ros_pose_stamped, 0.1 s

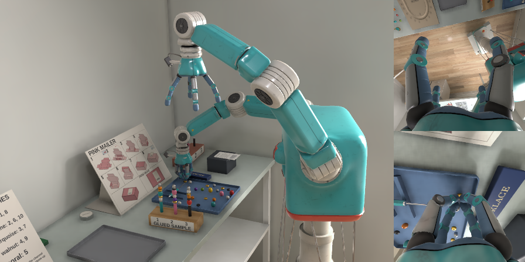R 569 -387 851, -1 0 -100, -84 -55 1, 7, tips 0 -10 123, 9 0 123, 0 10 123, -10 0 123. L 402 288 1399, 1 0 -100, 25 -97 1, 126, tips 0 73 123, 73 0 123, 0 -73 123, -73 0 123. Base. Camera 203 1512 1713, 15 -94 -31, -99 -14 -4
right_pose: {position: {x: 0.5688, y: -0.3870, z: 0.8511}, orientation: {x: 0.880, y: -0.476, z: -0.003, w: 0.002}}
right_gripper: {position: 0.0067}
right_thumb: {thumb_x: 0.0000, thumb_y: -0.0102, thumb_z: 0.1232}
right_index: {index_x: 0.0092, index_y: 0.0000, index_z: 0.1234}
right_middle: {middle_x: 0.0000, middle_y: 0.0099, middle_z: 0.1231}
right_ring: {ring_x: -0.0100, ring_y: 0.0000, ring_z: 0.1228}
left_pose: {position: {x: 0.4016, y: 0.2884, z: 1.3989}, orientation: {x: 0.992, y: 0.127, z: 0.005, w: 0.003}}
left_gripper: {position: 0.1261}
left_thumb: {thumb_x: 0.0000, thumb_y: 0.0727, thumb_z: 0.1231}
left_index: {index_x: 0.0728, index_y: 0.0000, index_z: 0.1231}
left_middle: {middle_x: 0.0000, middle_y: -0.0728, middle_z: 0.1231}
left_ring: {ring_x: -0.0728, ring_y: 0.0000, ring_z: 0.1231}
base: {forward: 0.0000, left: 0.0000, turn_left: 0.000}

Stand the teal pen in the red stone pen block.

right_pose: {position: {x: 0.5692, y: -0.3839, z: 0.8416}, orientation: {x: 0.880, y: -0.476, z: -0.002, w: 0.001}}
right_gripper: {position: 0.0063}
right_thumb: {thumb_x: 0.0000, thumb_y: -0.0103, thumb_z: 0.1233}
right_index: {index_x: 0.0100, index_y: 0.0000, index_z: 0.1234}
right_middle: {middle_x: 0.0000, middle_y: 0.0096, middle_z: 0.1230}
right_ring: {ring_x: -0.0093, ring_y: 0.0000, ring_z: 0.1229}
left_pose: {position: {x: 0.4015, y: 0.2886, z: 1.3989}, orientation: {x: 0.992, y: 0.127, z: 0.005, w: 0.003}}
